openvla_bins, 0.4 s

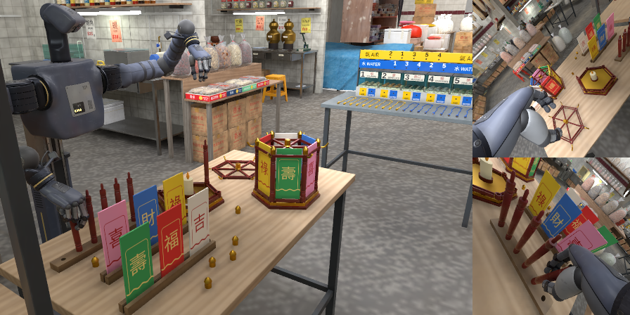R -455 188 1097, 1 94 34, 99 4 -12, 12, tips 15 30 124, 23 56 125, 7 58 125, -10 40 64, -21 39 58. L -160 -337 1640, 1 94 34, -62 -27 74, 40, tips 15 -19 125, 24 -75 126, 6 -74 125, -10 -40 66, -22 -39 59. Base. Camera 652, -1 -94 -34

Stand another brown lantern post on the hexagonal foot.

129 95 115 128 128 128 0 128 128 129 128 127 128 128 127 128 128 128 126 128 129 126 128 128 128 128 128 128 106 128 128 128 128 128 128 128 128 128 128 128 128 128 128 128 128 128 128
